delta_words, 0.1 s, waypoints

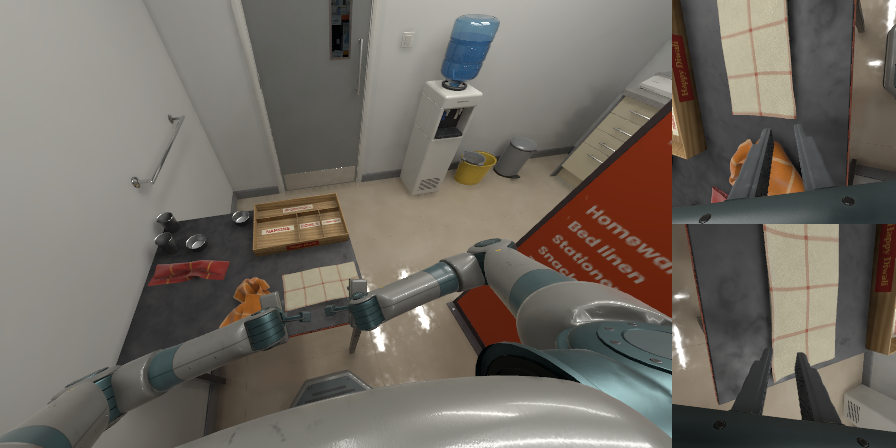R 52 767 313, -8 86 51, 1 -51 86, 29. L -178 747 254, -10 88 46, 27 47 -84, 28. Base. Head -12 50. Camera 1634, 0 77 64, 100 0 0

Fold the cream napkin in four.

R left 18 up 8 away 12 tipnear 11 cw 14 tipleft 5 open 4 L left 59 up 33 near 4 tipnear 13 ccw 10 tipright 6 B500500499
